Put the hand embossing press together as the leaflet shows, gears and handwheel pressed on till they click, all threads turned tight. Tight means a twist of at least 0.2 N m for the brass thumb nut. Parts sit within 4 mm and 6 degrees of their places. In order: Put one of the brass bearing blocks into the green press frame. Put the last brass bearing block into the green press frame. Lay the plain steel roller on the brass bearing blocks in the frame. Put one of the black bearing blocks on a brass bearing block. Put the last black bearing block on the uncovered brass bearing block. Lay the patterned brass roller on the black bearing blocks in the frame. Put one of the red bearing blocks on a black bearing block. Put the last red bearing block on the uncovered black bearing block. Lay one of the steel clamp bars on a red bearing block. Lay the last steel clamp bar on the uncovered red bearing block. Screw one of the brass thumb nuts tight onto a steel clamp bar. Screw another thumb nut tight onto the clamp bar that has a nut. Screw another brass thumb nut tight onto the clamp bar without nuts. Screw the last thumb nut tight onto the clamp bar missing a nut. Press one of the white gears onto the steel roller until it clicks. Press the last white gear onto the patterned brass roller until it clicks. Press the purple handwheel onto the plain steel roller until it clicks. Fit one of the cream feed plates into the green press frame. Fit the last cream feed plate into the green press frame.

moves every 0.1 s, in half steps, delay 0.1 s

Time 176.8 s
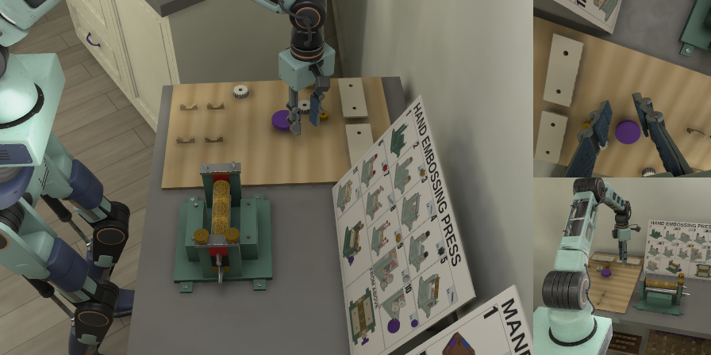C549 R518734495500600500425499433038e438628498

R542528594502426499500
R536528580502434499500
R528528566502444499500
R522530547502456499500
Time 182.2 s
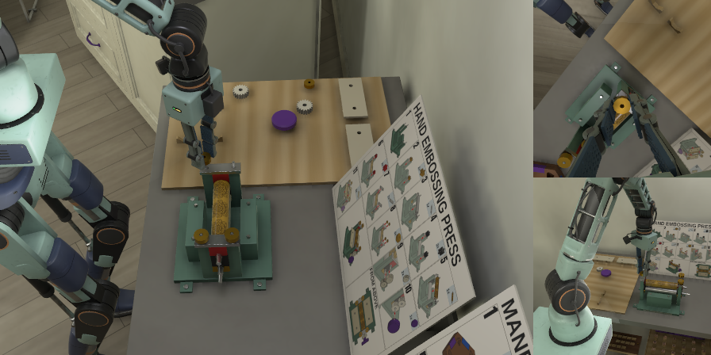C549 R465717454500600500553500585025e394597463

hold
hold
R501502502499500498500
hold
R501504502
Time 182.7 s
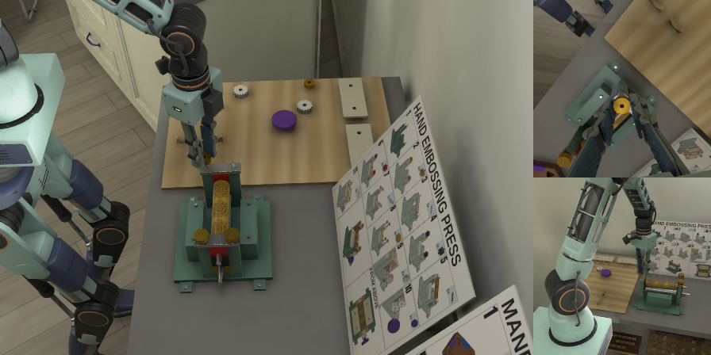C549 R466717454501600499553500585025e394597463

R500516500
R500524500
R500518500
hold
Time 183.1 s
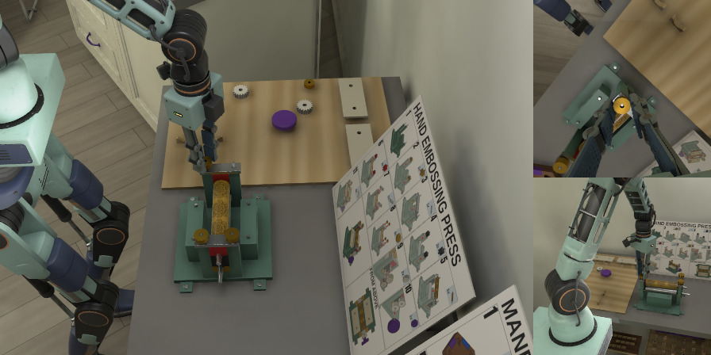C549 R466720454501600499553500585025e395598462

hold
R500502500500550500500
R500502500500600500500
R500502500500618500500
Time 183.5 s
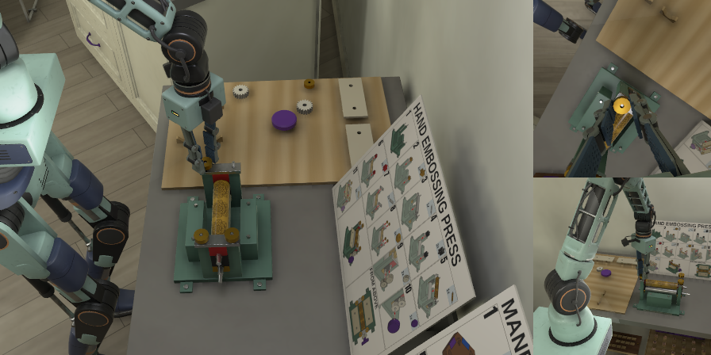C549 R466720454501600499580500560025e396597464

R500502500500620500500
R500502500500620500500
R500502500502620499500
R500502500502620499500
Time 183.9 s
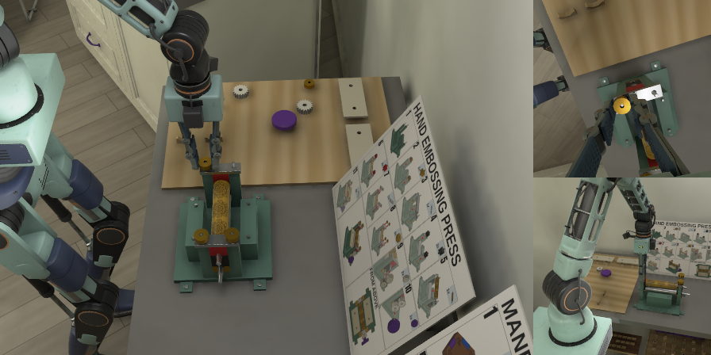C549 R466720454501600499597499476025e398596469

R500502500500620500500
R500502500500622500500
R500502500500622500500
R500502500500618500500
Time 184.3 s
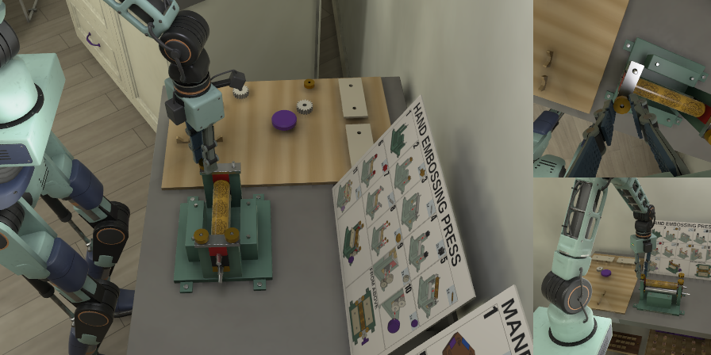C549 R466720454501600499541499409025e399596474

R500502500500618500500
R500502500500620500500
R500502500500620500500
R500502500502620499500
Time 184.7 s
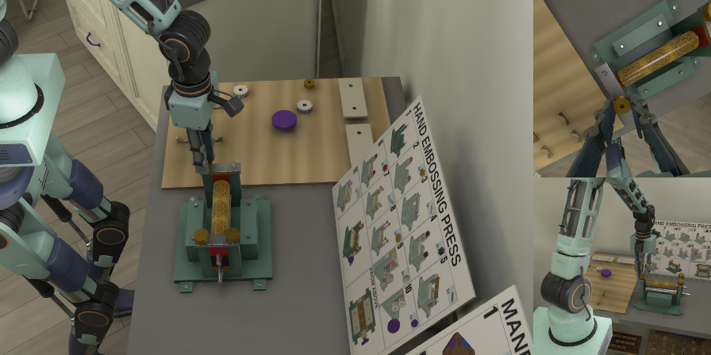C549 R466720454501600499454500411025e401596479

R500502500502618499500
R500502500500616500500
R500502500500620500500
R500502500500620500500
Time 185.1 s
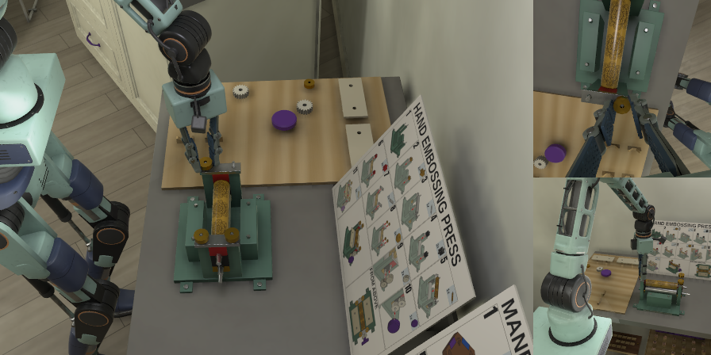C549 R466720454501600499402501480025e402596483

R500502500500618500500
R500502500502618499500
R500502500502618499500
R500502500500618500500
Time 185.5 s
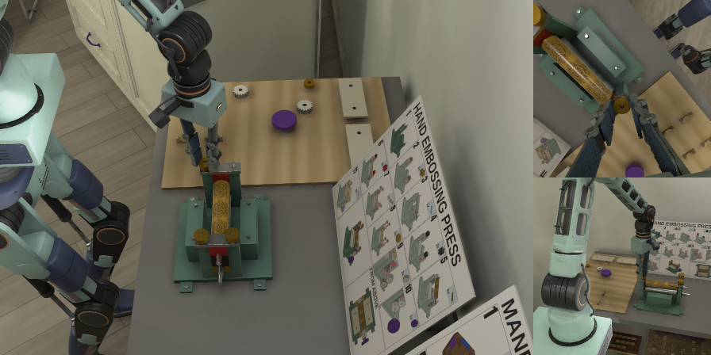C549 R466720454501600500424501564025e404597488

R500502500500618500500
R500502500500620500500
R500502500500610500511
R500502500500568500500
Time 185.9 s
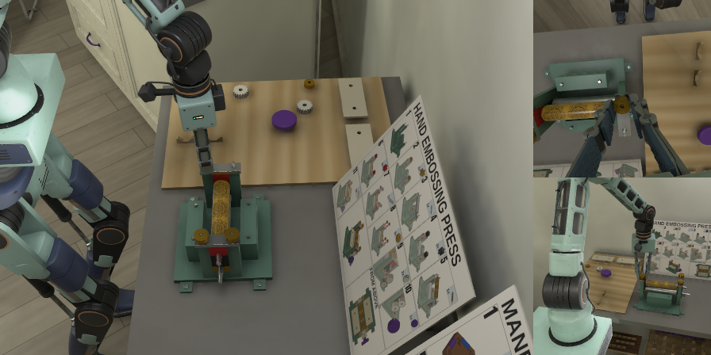C549 R466720454501600500500500600025e406598493

hold
hold
hold
hold
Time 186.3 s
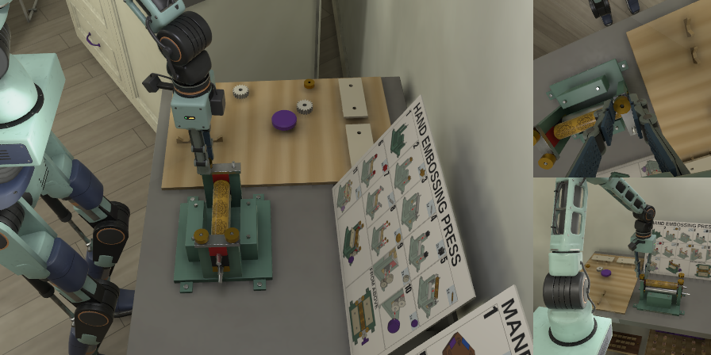C549 R466721454501600499511500599028e407598494

hold
R500500500500500500500
R500500500500492500500
R500500500500450500500
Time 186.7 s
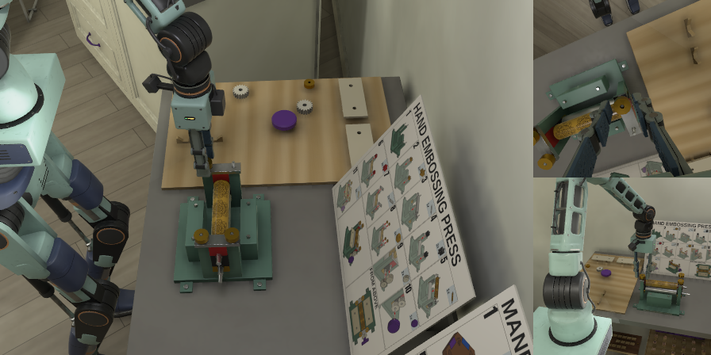C549 R466721454501600499508500600036e407598494

R500502500500406500500
R500502500498386501500
R500500500498382501500
R500498500500382500500
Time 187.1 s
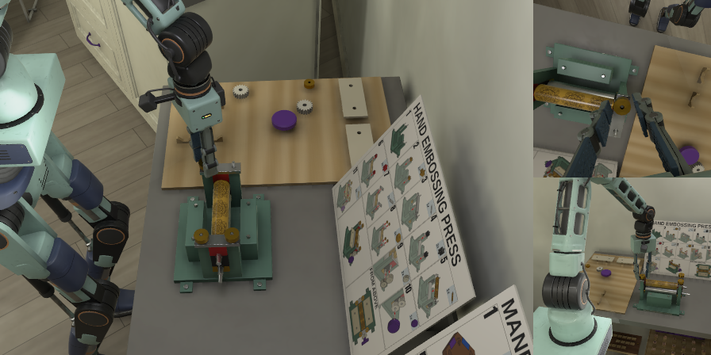C549 R466721454500600499435501576036e405597489

R500500500500382500500
R500500500500382500500
R501500502500380500500
R500500500500382500500
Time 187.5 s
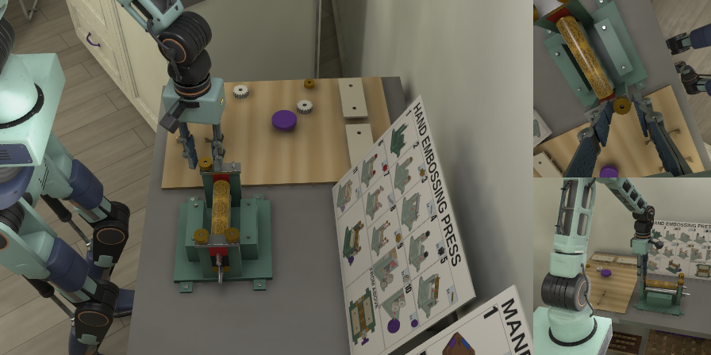C549 R466721454501600499400501496036e403596484

R500500500500384500500
R500500500500380500500
R500500500498380501500
R499500498498382501500
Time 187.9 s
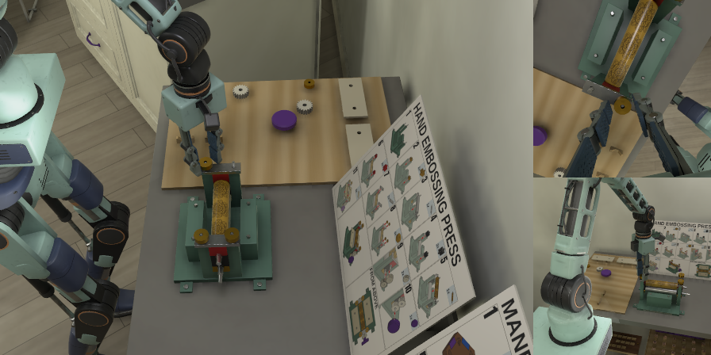C549 R466721454501600499440500420036e401596480

R500500500500382500500
R500500500500384500500
R500500500498382501500
R500500500498380501500
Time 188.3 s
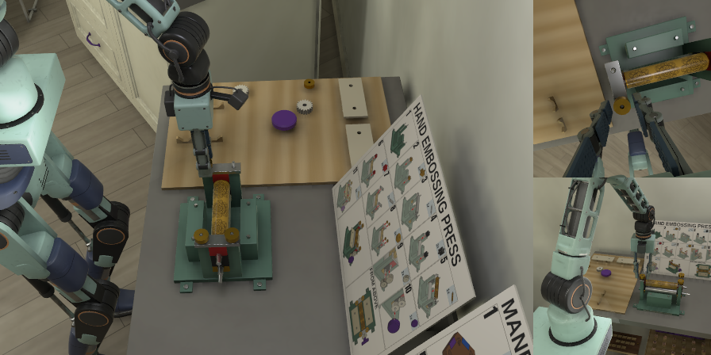C549 R466721454501600499526499403036e400596475

R500500500500382500500
R500500500500382500500
R498500501498382501500
R500500500498382501500e493502471
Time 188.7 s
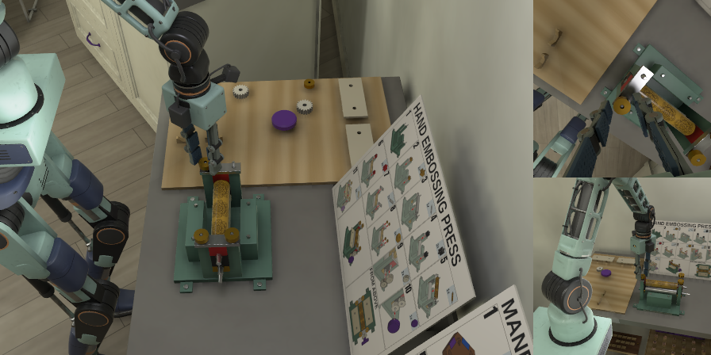C549 R466721454501600499591499459036e398596471

R500500500500382500500
R500500497500382500500
R500500500500380500500
R501500502500380500500
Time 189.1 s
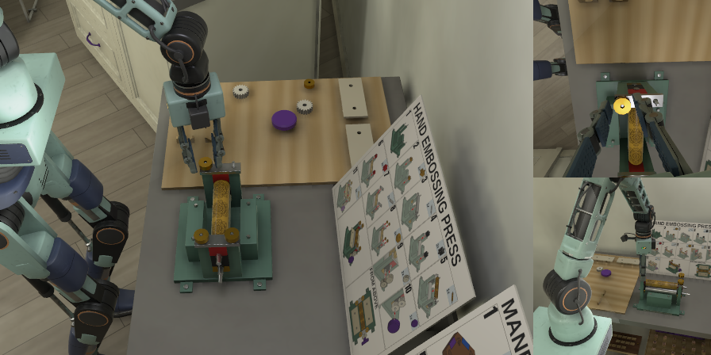C549 R466721454501600499589499546036e397597465

R500502500500390500477
R500500500500430500500
hold
hold
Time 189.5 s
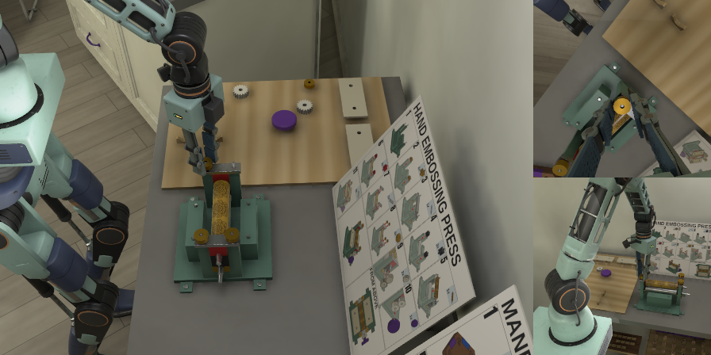C549 R466721454501600499553500585026e396598461

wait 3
R498500501500500500500
hold
hold
R498500501500550500500
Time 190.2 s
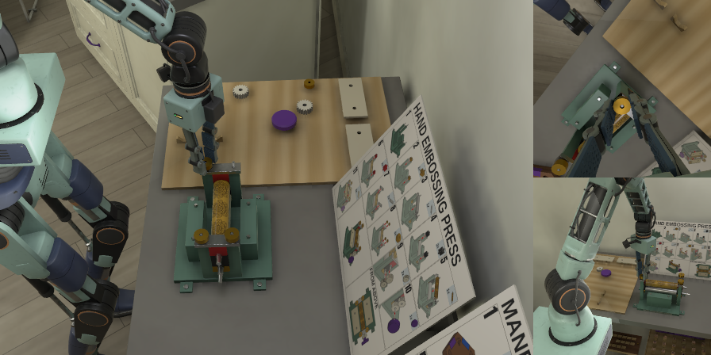C549 R466721454501600499553500585025e396598462

R498500501500600500500
R498500501500618500500
R500500500501618502500
R500500500501618502500
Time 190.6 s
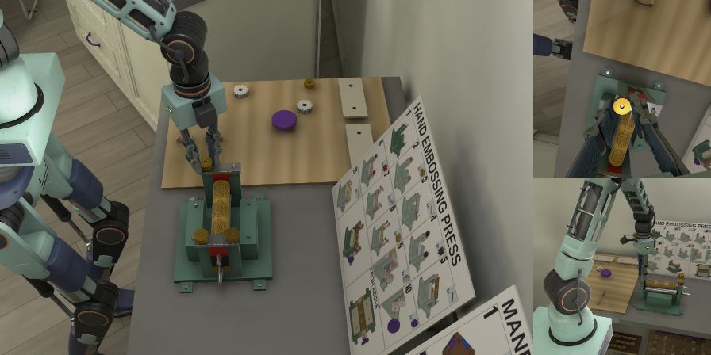C549 R466721454501600499595499530025e397597467

R498500501500618500500
R498500501500620500500
R500500500500620500500
R500500500500620500500
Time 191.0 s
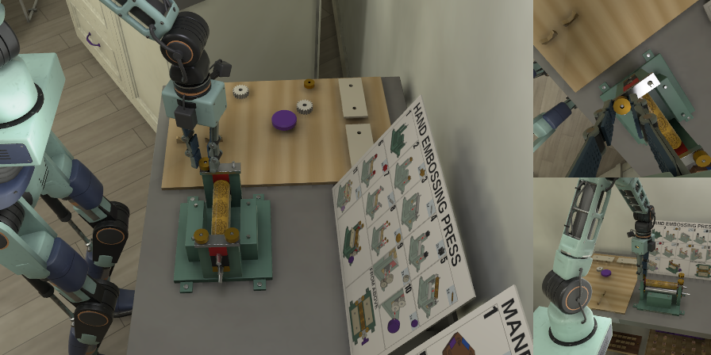C549 R466721454501600499583499444025e399596472

R500500500500618500500
R500500500500618500500
R500500500500618500500
R500500500500620500500
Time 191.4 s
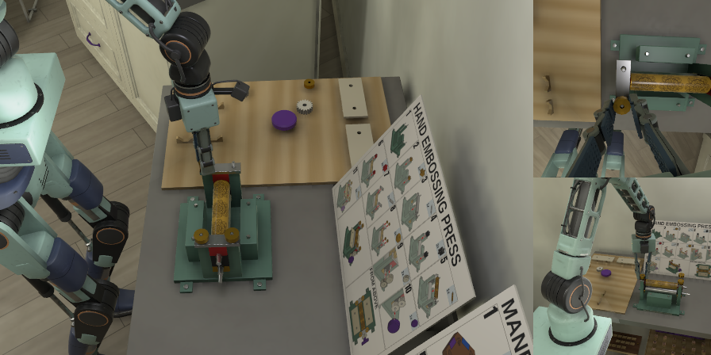C549 R466721454500600499509499400025e401596476

R500500500500618500500
R500500500500618500500
R500500500500620497500
R500500500500620497500
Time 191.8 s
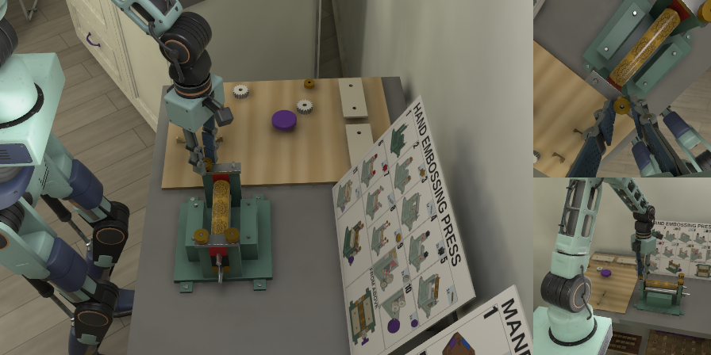C549 R466721454500600499427500431025e402596481

R500500500500616500500
R500500500500616500500
R500500500502620499500
R500500500502620499500
